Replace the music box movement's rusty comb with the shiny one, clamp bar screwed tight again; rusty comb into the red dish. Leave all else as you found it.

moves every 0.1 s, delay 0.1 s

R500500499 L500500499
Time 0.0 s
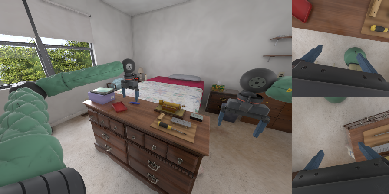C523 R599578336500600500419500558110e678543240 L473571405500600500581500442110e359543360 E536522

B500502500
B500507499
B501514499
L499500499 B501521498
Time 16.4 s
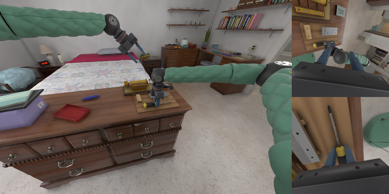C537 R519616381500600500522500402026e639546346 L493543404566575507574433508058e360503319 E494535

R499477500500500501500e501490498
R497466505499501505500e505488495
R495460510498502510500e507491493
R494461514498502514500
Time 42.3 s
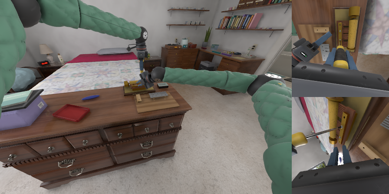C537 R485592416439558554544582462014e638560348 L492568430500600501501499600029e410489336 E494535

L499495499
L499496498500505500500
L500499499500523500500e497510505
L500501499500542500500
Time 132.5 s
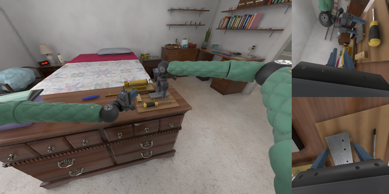C537 R531614411500600500523500403082e639544347 L486586378552500586500600500022e335570310 E494535

R500500499500500500470
hold
hold
hold
hold
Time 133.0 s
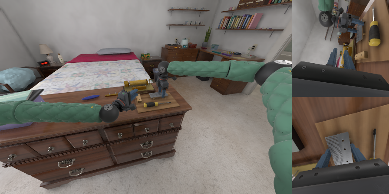C537 R531614411500600500523500403062e639544347 L486586378552500586500600500022e335570310 E494535

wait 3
R500490500
R499479499
R492467494
R484462488e491482503
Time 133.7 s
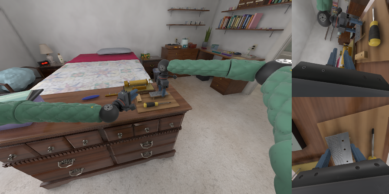C537 R531610411500600500523500403062e639543346 L486586378552500586500600500022e335570310 E494535

R476465483e486481506
R470467479e483483508
R469473478e482487509
R471475479e482487508
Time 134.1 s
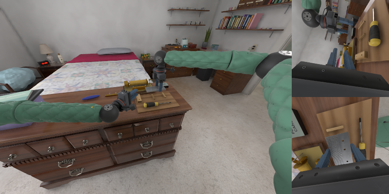C537 R522596405500600500523500403062e634535348 L486586378552500586500600500022e335570310 E494535

R477482483e485491507
R485487488e489494505
R492493493e494497503
hold
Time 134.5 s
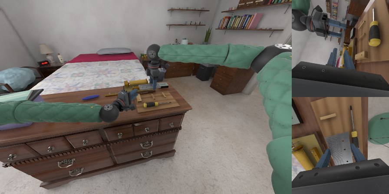C537 R512587398500600500523500403062e628530350 L486586378552500586500600500022e335570310 E494535

hold
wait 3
R501499499
hold
hold
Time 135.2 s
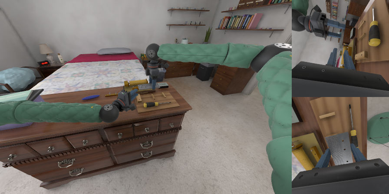C537 R511587397500600500523500403062e628530350 L486586378552500586500600500022e335570310 E494535

hold
L504501506
L508501513
L510501516500500499500e511499513
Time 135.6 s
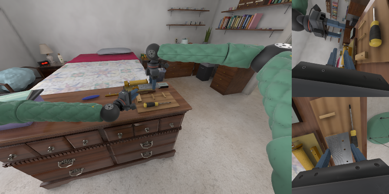C537 R511587397500600500523500403062e628530351 L487586380552500585500600500022e336570311 E494535

L510501515
L508500512
L505500507
L502500503
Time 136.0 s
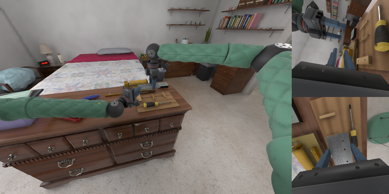C537 R511587397500600500523500403062e628530350 L491586386552500585501600500022e340569316 E494535

hold
hold
L500500499500500500478
hold
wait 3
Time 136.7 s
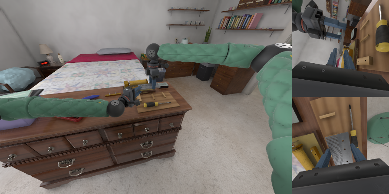C537 R511587397500600500523500403062e628530350 L491586386552500586501600500021e341569317 E494535

hold
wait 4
R500500499500500500520
hold
hold
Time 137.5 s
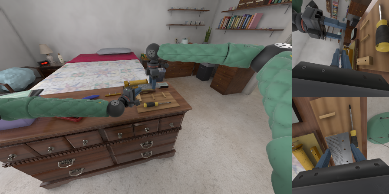C537 R511587397500600500523500403070e628530350 L491586386552500586501600500008e341569317 E494535

hold
R500496499
R500489499
R500481499
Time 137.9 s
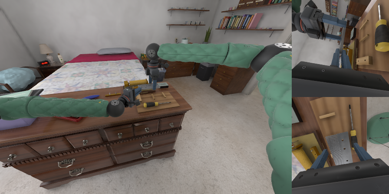C537 R511586397500600500523500403082e628530350 L491586386552501586500600499008e341569317 E494535

R500475499
R500475499e498488498
R499480499
R500488499
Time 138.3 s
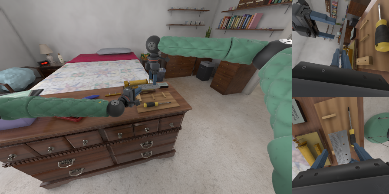C537 R511577397500600500523500403082e627525349 L491586386552501586500600499008e341569317 E494535

R500495500
hold
R500500499
hold
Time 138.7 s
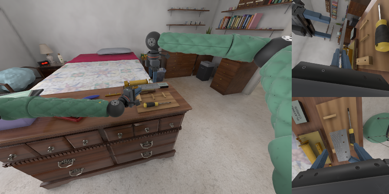C537 R511574397500600500523500403082e627524349 L491586386552501586500600499008e341569317 E494535

R503505495501500500472 L498499503
R506513488 L494500512
R511523480 L488501522500500499500
R514532473500501500500e519514492 L483501530e493498493
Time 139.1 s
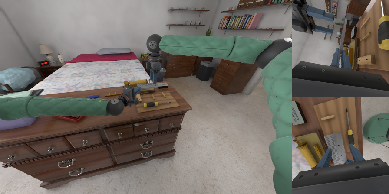C537 R514579393500600501523501403054e631527348 L489587392552501585500600499008e340569315 E494535

R515540471e519517492 L479501536499500499500
R514543474499501500500e516519494 L478501539
R510541481 L477503541499499499500
R505532491 L478505540499499499500
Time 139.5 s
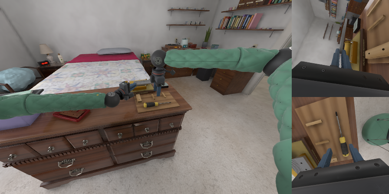C537 R519595383500600500522500402054e637532345 L481588407552502585500600497008e337567313 E494535

R501521497 L479511536
R500508499 L483519528500499499500
L489524518e504518502
L496522506e504516502
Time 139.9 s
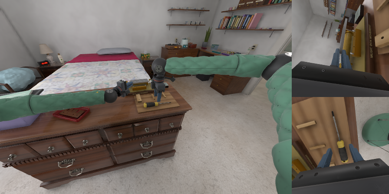C537 R520602382500600500522500402054e639537345 L473594421551504586501600495008e337571312 E494535

L500515500e501513500
Le501509500
L501500499
hold
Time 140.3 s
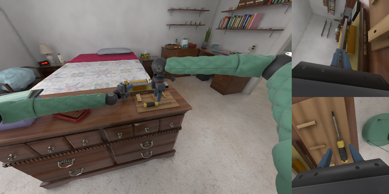C537 R520602382500600500522500402054e639537345 L472600422551504586501600495008e337575312 E494535

L500499499
L500500499
L499502499
L499503500
L500503500
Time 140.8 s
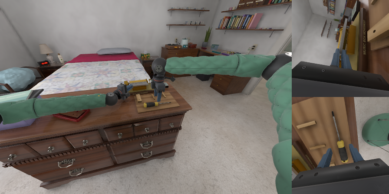C537 R520602382500600500522500402054e639537345 L472600422551504586501600495008e337575312 E494535

L501503499
L500502499
L500502499
hold
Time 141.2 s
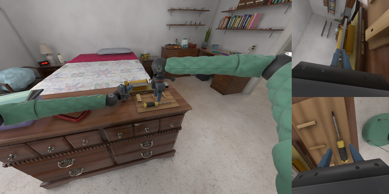C537 R520602382500600500522500402054e639537345 L472602422551503586501600495008e338577312 E494535

hold
hold
L500501499
L500503499
L500505499
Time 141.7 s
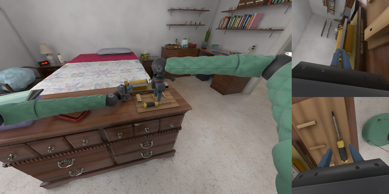C537 R520602382500600500522500402054e639537345 L472603422551504586501600495008e338577312 E494535

L500504499
L500503499
hold
hold
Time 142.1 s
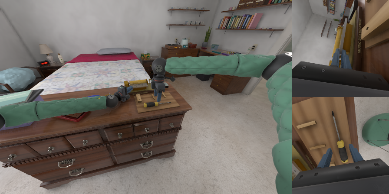C537 R520602382500600500522500402054e639537345 L472604422551503586501600496008e338579312 E494535

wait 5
L500501499500500500512
hold
hold
hold
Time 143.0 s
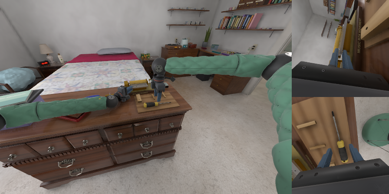C537 R520602382500600500522500402054e639537345 L472605422551503586501600496020e338580312 E494535

hold
hold
L497499495
L493498487
L492487486
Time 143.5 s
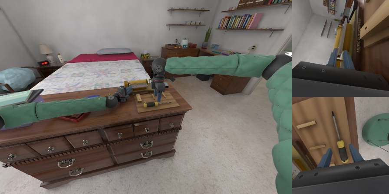C537 R520602382500600500522500402054e639537345 L471605421551503586501600496020e337580311 E494535

L495470491e493477496
L499461496500496500500
L499463499500489500500
L500475499499484500500
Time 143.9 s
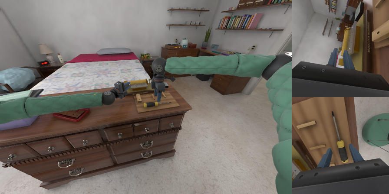C537 R520602382500600500522500402054e639537345 L469592418547503588502600496020e334572309 E494535

L499485499499482500500
L497491498496482501516e518490520
L493496499492483501500e514483517
L490500499488487501500
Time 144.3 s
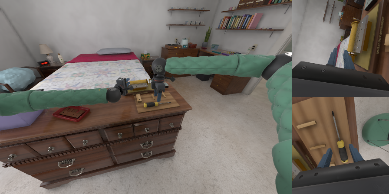C537 R520602382500600500522500402054e639537345 L468586417523508597502600492032e339566316 E494535

L487505500484491500500
L485506500482494499500
L484507500481496500500
L484508500480497500500
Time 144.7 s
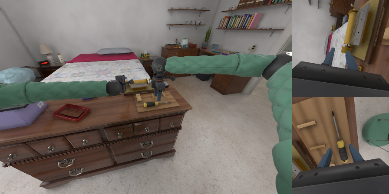C537 R520601382500600500522500402054e639537345 L462587418511530595505595469036e341557318 E494535

L485507500480496499500e498478497
L484507499481496499500e500479498
L485507498481496500500
L485508498481497500500
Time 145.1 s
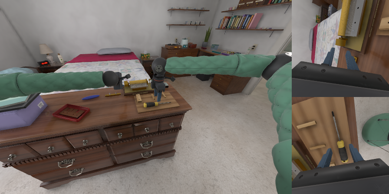C537 R520602382500600500522500402054e639537345 L455591418507556583508582444036e340549316 E494535

L485507498480497500500
L484506498481496500500
L485506498481496499500
L485506498480496499500
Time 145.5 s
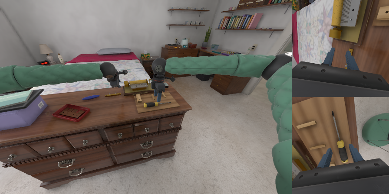C537 R520602382500600500522500402054e639537345 L447595417503579561512560421036e341543315 E494535

L485506497480496500500
L485506496481497500500e507494506
L485505497481497500500
L485504497481496500500
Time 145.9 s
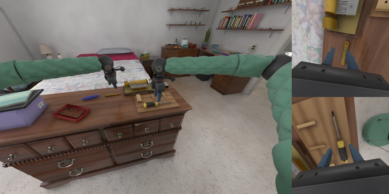C537 R520602382500600500522500402054e639537345 L442597416501592539516538409036e342541317 E494535

L486504497481496500500
L486505496481496499500
L486507496482496499500
L488512497486497500500e509503509
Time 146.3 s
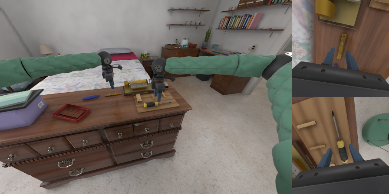C537 R520602382500600500522500402054e639537345 L435599415501599511522510403036e345540320 E494535

L494518499492499500500
R500500499 L498517499
hold
L500502499
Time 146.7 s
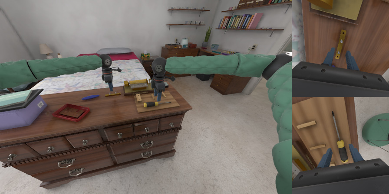C537 R520601382500600500522500402054e639537345 L433605415501600500524500403036e347542322 E494535

hold
L500500499
L500504500
L500513500500500501500
L500521500
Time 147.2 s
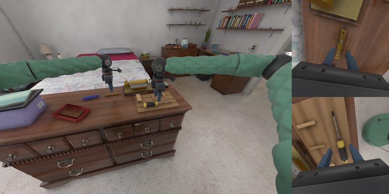C537 R520601382500600500522500402054e639537345 L433606415501600500524500403036e348544323 E494535

L500523500
L499521499
L500516499500500500500
L500510499e503502503
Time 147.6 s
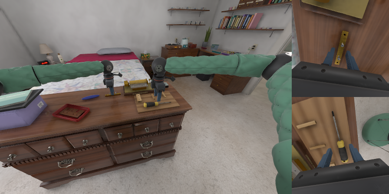C537 R520601382500600500522500402054e639537345 L433615415500600500524500403036e348547323 E494535

Le503500503
hold
hold
L500501499500500500464
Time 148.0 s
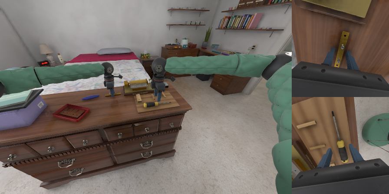C537 R519602382500600500522500402054e639537345 L433617415500600500524500403036e348548323 E494535

hold
hold
hold
hold
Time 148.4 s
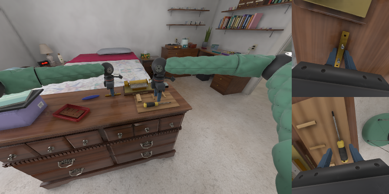C537 R520602382500600500522500402054e639537345 L433618415500600500524500403017e348548323 E494535

hold
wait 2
L500488499
L500474499
L500459499
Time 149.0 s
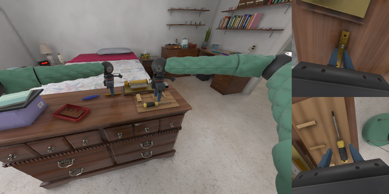C537 R520602382500600500522500402054e639537345 L433614415500600500524500403017e348548323 E494535

L503452500e505478501
L516455504
L532465507
L544482509
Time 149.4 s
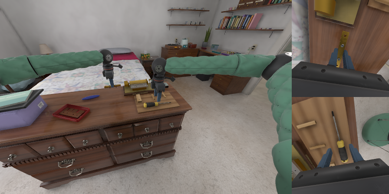C537 R520602382500600500522500402054e639537345 L437596416500600500524500403017e350539324 E494535

L551491511e537495528
L553498511e540495528
L554498511e542498528
L552498511e542500526
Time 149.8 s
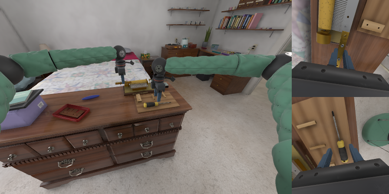C537 R519602382500600500522500402054e639537345 L459593421499600499524499403017e365536335 E494535

L553499511e544501525
L552500511e544503523
L545503509e539505519
L528511505500500499500e525506512
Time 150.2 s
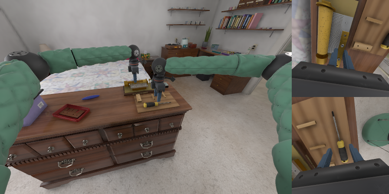C537 R519602382500600500522500402054e639537345 L481593426499600499524499403017e383536345 E494535

L511517501
L501512500
L500504499
L499499499
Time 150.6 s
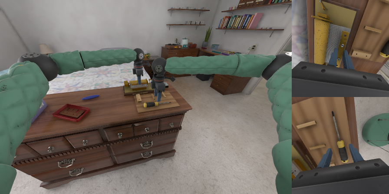C537 R519602382500600500522500402054e639537345 L487598428500600499524499403017e389538348 E494535

hold
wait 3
L498499499
hold
hold
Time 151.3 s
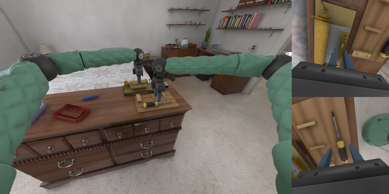C537 R519602382500600500522500402054e639537345 L487598428500600499524499403017e389538348 E494535

hold
R499510499 L499502499
R499520498 L499504499501500500500
R499525498e497510504 L499505500
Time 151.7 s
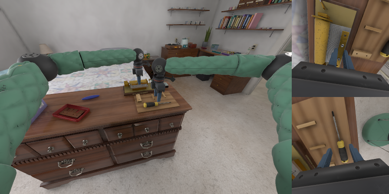C537 R519603382500600500522500402054e639538345 L486598428500600499524499403017e389538348 E494535

R500524498e498509503 L499504500
R500520499501500500500e498510503 L499503499
R500515499501500500460e500509502 L499503499
R500507499500500500460e498504502 L500503499
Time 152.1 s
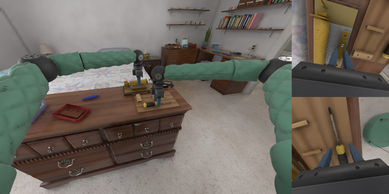C537 R519613381500600500522500402054e639542346 L486600428500600500524500403017e388539348 E494535

R499503499500500500460 L500504498
R499501499500500500463
L499500499
hold
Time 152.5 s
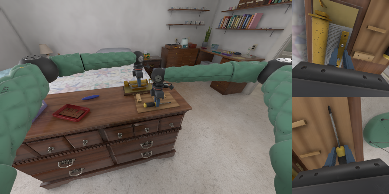C537 R519615381500600500522500402026e638542346 L486602428500600500524500403018e388540348 E494535

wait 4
L499501499
L499503499
hold
L499501499
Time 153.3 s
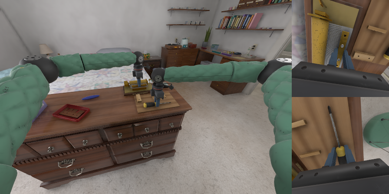C537 R519615381500600500522500402026e638542346 L486603428500600500524500403017e388541348 E494535

hold
hold
L499501499500500500519
hold
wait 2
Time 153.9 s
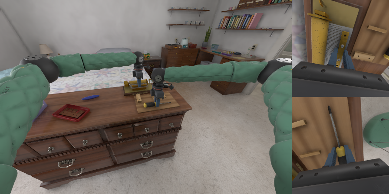C537 R519615381500600500522500402026e638542346 L486603428500600500524500403030e389540349 E494535

hold
hold
L500493499
L500481499
L500467498500498499522e503486499
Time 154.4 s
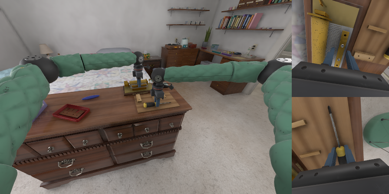C537 R519615381500600500522500402026e638542346 L486602428500600500524500403036e388540349 E494535

L499456496499496498500e501481497
L499455493497492496500e498484496
L501466490496487494500e495492496
L501475488495484492500e492497496
